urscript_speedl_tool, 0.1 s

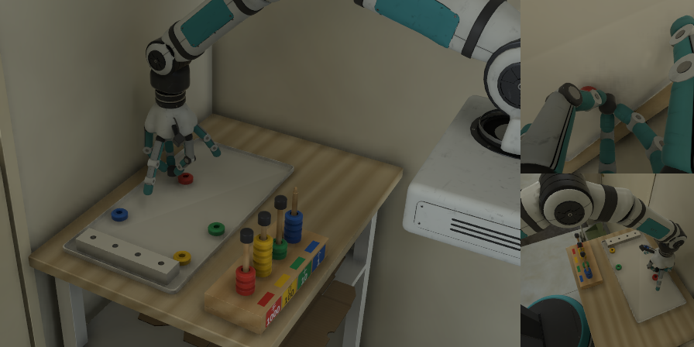R -154 865 1390, 0 100 0, -77 0 64, 16, tips 0 -16 145, 99 -32 140, 10 13 145, -9 13 146, -99 -32 140. Base. Camera 915, 2 53 85, 100 -3 0

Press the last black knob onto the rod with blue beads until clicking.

speedl(in_tool([0.017, -0.198, -0.117, -0.03, -0.01, -0.12]), a=5)
rq_move(253)
set_thumb([0.000, 0.000, 0.000])
set_index([-0.014, 0.006, 0.007])
set_middle([0.000, 0.000, 0.000])
set_ring([0.009, -0.009, 0.001])
set_little([0.027, 0.010, 0.012])
set_base([0.000, 0.000, 0.00])
